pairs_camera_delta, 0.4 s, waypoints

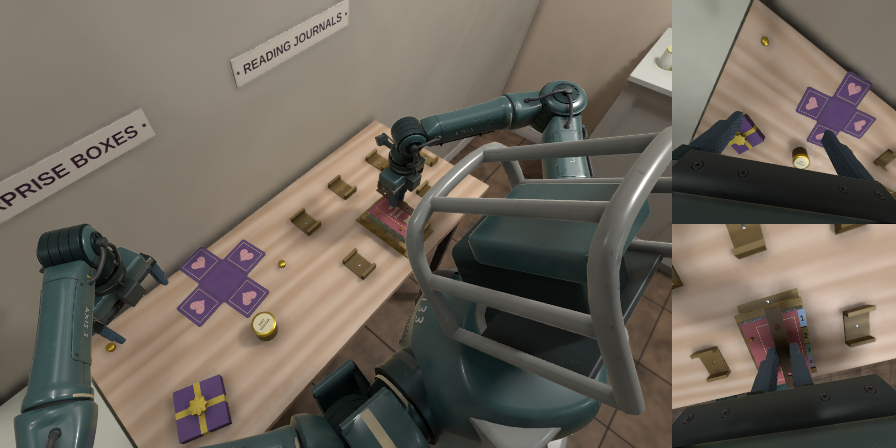R 152 -63 929, 2 56 83, 72 -59 38, 18. L -358 152 676, 1 57 82, 39 -76 52, 110. Base. Camera 822, -1 -57 -82

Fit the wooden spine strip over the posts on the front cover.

R: position x=-20 y=+40 z=-17 rotation rx=+0.0 ry=-1.3 rz=-1.7 grip=-4 | L: position x=+0 y=+0 z=+0
